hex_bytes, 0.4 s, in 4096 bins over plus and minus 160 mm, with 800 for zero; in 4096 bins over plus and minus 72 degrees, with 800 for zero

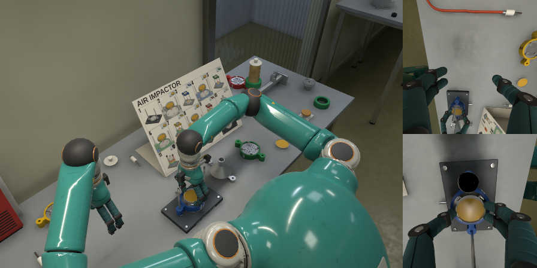R -33 892 677, 0 100 -1, 74 -1 -67, 48, tips 0 -33 145, 12 33 147, -12 32 146. L -258 762 509, 1 100 1, -73 0 68, 83, tips 0 51 145, 12 -49 147, -12 -49 146. Base. Camera 957, 0 68 73, 100 0 0

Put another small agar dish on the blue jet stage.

8008007EF8008008008CC80075681580089D80E80089080D80080080080080080057B800800800800800800800800800800800800
